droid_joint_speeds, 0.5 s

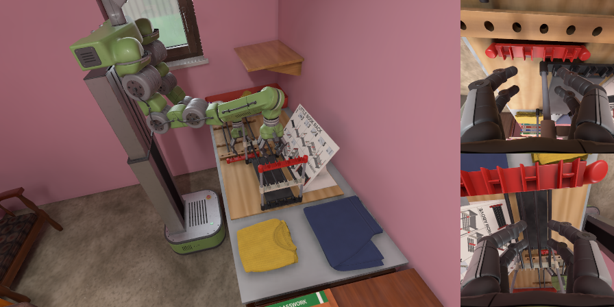R joints 21 7 80 20 128 137 -71, 542 -379 307, 0 0 -100, -100 5 0, 33, tips 19 -24 146, 18 25 146, -18 25 147, -18 -25 147. L joints -29 6 16 76 165 105 -2, 452 -94 97, 1 -35 -94, 100 2 0, 64, tips 18 40 147, 18 -40 146, -18 -40 146, -18 40 147. Torso joints 835. Base. Camera 323 -1078 952, 4 75 -66, 98 -17 -13

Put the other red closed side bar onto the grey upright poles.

[0.00, -0.05, -0.03, 0.04, 0.04, -0.06, -0.02, 0.74, 0.000, 0.000, 0.000, 0.000, 0.000, 0.000, 0.000, 0.000, 0.000, 0.000, 0.000, 0.000, 0.00, 0.00, 0.00, 0.00, 0.00, 0.00, 0.00, 0.49, 0.000, 0.000, 0.000, 0.000, 0.000, 0.000, 0.000, 0.000, 0.000, 0.000, 0.000, 0.000, 0.000, 0.000, 0.000, 0.000]
